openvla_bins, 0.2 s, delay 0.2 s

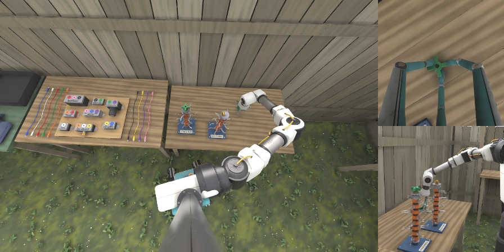R 456 -147 1273, 16 14 98, 44 88 -20, 28, tips 0 -24 198, 20 11 198, -12 8 197. Base. Camera 1165, -1 -36 -93

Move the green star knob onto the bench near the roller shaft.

128 128 128 128 128 128 21 127 115 131 141 140 133 127 129 128 128 128 128
